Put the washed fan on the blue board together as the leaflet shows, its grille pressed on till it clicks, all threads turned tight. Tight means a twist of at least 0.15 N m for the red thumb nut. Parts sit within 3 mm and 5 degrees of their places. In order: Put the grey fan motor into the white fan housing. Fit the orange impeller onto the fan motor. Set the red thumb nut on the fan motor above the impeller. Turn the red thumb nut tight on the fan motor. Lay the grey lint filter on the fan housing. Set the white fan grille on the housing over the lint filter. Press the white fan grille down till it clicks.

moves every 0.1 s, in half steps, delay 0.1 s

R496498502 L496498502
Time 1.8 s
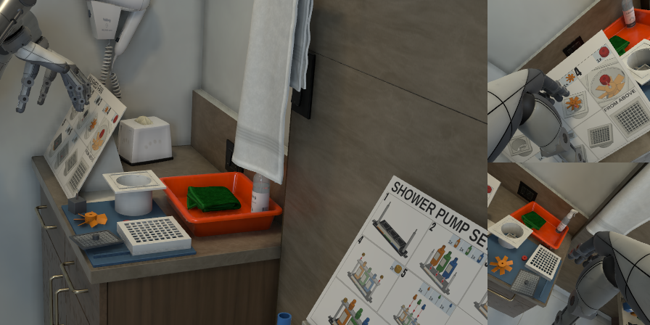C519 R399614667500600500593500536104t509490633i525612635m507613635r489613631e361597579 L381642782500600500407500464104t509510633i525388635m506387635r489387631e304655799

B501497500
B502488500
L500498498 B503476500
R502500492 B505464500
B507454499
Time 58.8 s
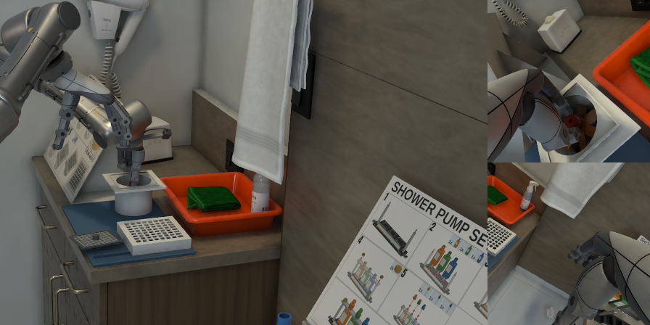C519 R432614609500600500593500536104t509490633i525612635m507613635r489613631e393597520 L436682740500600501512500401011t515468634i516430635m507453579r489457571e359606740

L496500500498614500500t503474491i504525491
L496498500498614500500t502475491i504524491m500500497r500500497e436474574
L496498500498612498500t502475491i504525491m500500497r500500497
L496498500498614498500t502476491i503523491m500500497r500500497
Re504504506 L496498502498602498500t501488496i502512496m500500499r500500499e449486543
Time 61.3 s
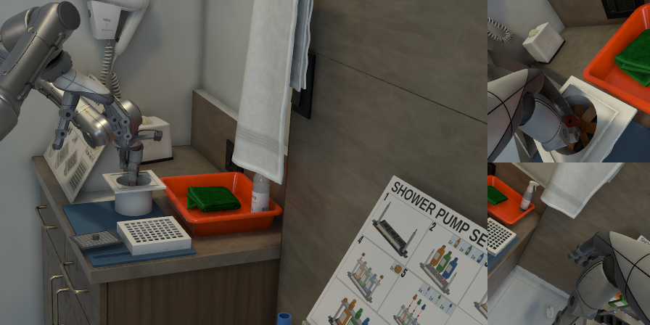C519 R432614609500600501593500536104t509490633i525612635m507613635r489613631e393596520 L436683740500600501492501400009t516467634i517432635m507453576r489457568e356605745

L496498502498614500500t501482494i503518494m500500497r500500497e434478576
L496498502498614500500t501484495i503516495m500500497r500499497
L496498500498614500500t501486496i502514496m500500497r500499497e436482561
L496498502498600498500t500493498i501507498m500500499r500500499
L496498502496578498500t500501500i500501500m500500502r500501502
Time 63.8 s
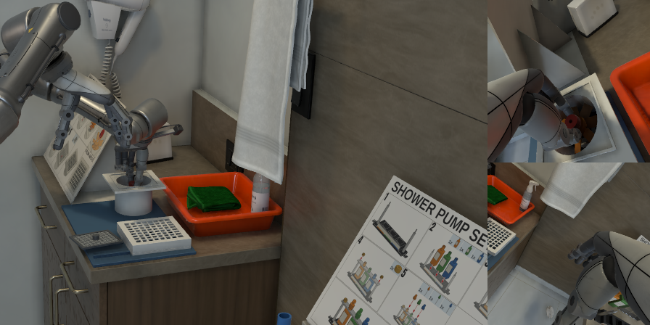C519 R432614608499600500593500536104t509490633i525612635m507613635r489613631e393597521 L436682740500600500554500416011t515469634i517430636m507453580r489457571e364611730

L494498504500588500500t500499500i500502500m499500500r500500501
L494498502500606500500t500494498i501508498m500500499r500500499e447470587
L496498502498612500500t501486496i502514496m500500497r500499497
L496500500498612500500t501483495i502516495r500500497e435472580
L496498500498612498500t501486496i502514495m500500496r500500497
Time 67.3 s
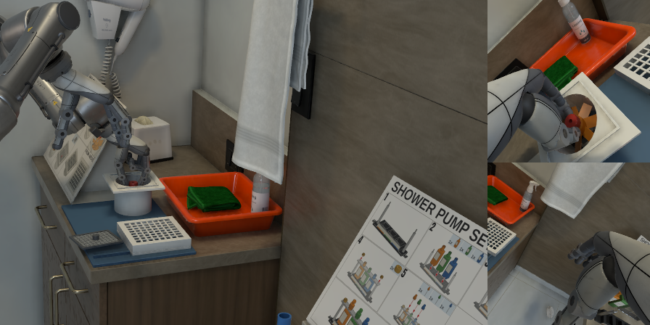C519 R431614609500600500593500536104t509490633i525612635m507613635r489613631e393597520 L436683740500600500402500478010t516468634i516430635m507453574r489456565e335596767

L498498500500444500500t500501500
L498498500500410500500i500499500e548520465
L500498498500394500500t500503500i500498500
L500498498502388500500e572518430
L498498498502388500500
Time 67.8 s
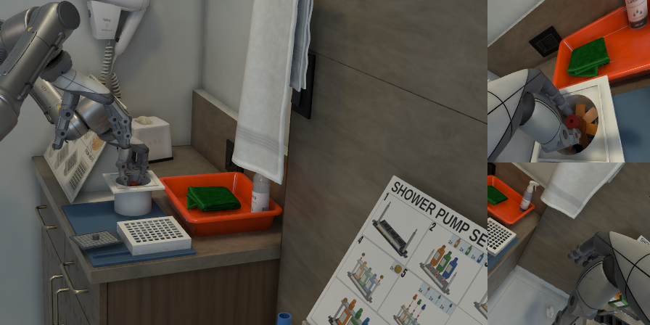C519 R431614609500600500593500536104t509490633i525612635m507613635r489613631e393597520 L436682740500600499437499422014t515470634i516428635m507453575r489456566e342600762

L498496500502388500500t500501500i500499500m500500502r500500503
L498498500502388502500t500501500i500499500m499501503r500500504e574534402
L498498500502388502500i500499500m499501504r500500504
L496496496502412502500m499500502r500500503
L494498496502454502500m500500502
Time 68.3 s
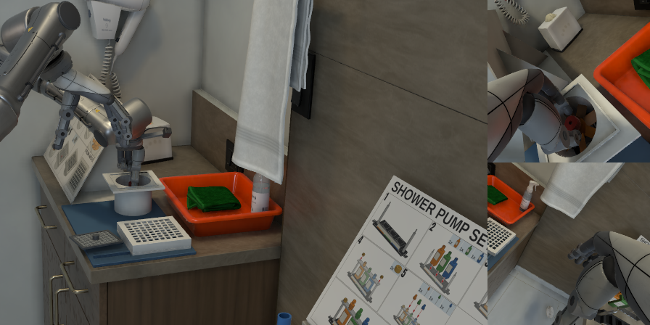C519 R432614608500600500593500536104t509490633i525612635m507613635r489613631e393597520 L436682740501600499532499405016t515472634i517426635m507454578r489456570e359607740

L496498500m500499502
hold
hold
hold
L498498502500480500500i500502500
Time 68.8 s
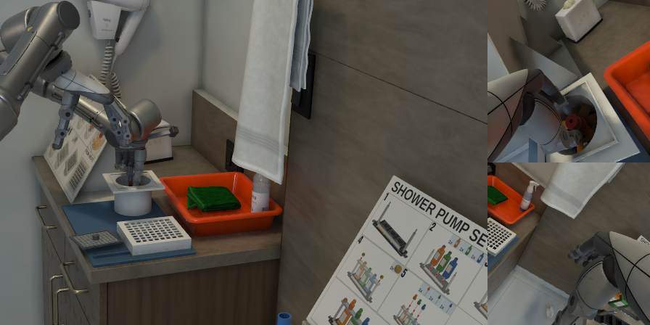C519 R431614609500600500593500536104t509490633i525612635m507613635r489613631e393597520 L436682740500600500543500410016t515472634i517426635m507453580r489456571e362609734

L496498502500466500500t501496501i500505500
L496500500500492500500
L496498500500532500500e489488525
L496498502500572498500t500496499i500506499
L494498504498598498500t501491497i501511497m500500497r500500498
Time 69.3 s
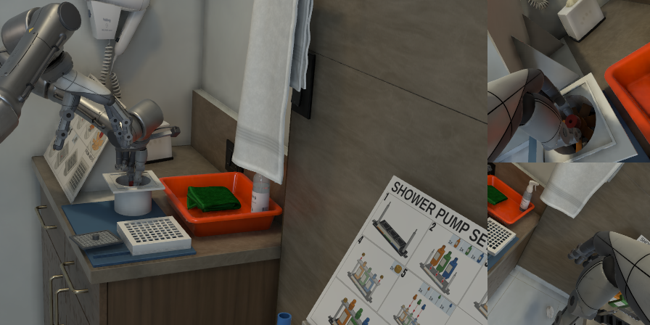C519 R432614608499600501593500536104t509490633i525612635m507613635r489613631e393597520 L436682740500600500540500408012t515469635i517430636m507453580r489456571e362610733

L494498502498610500500t501488496i502513496r500500497e445466587
L496498500500612500500t501490497i502509497m500500496r500500497
L496498500500612500500t501489497i502510497m500500497r500500497
L496498500498614500500t501487497i502512497m500500497r500500497e434480572
L496498502496614500500t501484496i502515496m500500497r500500497
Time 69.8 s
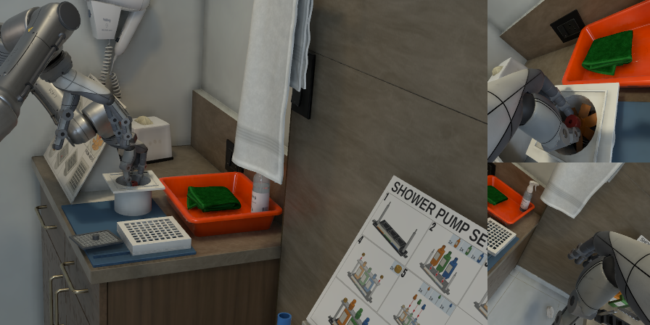C519 R432614608499600501593500536104t509490633i525612635m507613635r489613631e393597520 L436683740499600501444500417009t516467634i517432635m507453575r489456567e347602756

L496498502496610498500t501488497i501512497e439484553
L496498502498588498500t500497499i500504499m500500501r500500501
L496496502498560498500t500501500i500500499r500500502
L498498502498512498500t500502500
L498498502498466500500i501500500
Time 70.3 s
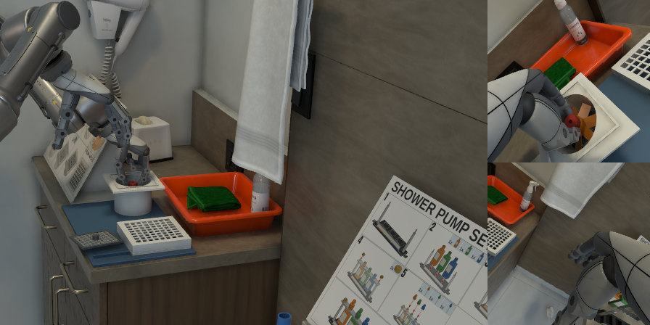C519 R432614609500600500593500536104t509490633i525612635m507613635r489613631e393597520 L435682740500600501402500479010t516468634i517430635m507453575r489456566e335597767

L498498500498426500500t500502500i500499500e536518474
L498498500500402500500t500503500i500498500
L500498500502390500500i500498500e568520438
L500500500502388500500i500498500m500500501r500500501
L500498500502388500500i499498500m500500502r500500502e577526416
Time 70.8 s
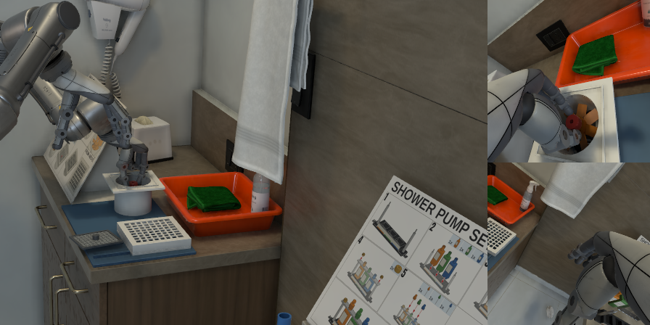C519 R432614609500600500593500536104t509490633i525612635m507613635r489613631e393597520 L436682740501600499445499416015t515472634i517428635m507453575r489456567e343601760

L498500498502386502500t500501500m500500502r500500503
L498496498502386502500m500500502r500500503e570532398
L496496498502392502500t500499500i499501500m500500504r500500503
L496496498502412502500t501496500i500504500m500500503
L494498500502442502500
